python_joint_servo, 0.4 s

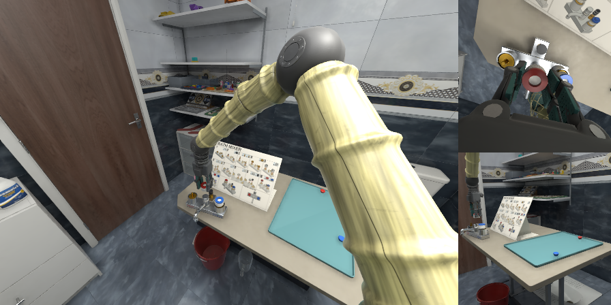R joints 132 -6 35 93 -31 -47 72, 728 123 162, 0 0 -100, -36 -93 0, 42. Torso joints 631. Base. Camera 140 -1 703, 86 0 -51, 0 -100 0
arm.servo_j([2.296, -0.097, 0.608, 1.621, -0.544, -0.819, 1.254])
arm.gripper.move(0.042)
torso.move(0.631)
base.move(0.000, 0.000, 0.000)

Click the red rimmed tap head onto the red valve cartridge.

arm.servo_j([2.218, -0.215, 0.622, 1.469, -0.506, -0.842, 1.273])
arm.gripper.move(0.033)
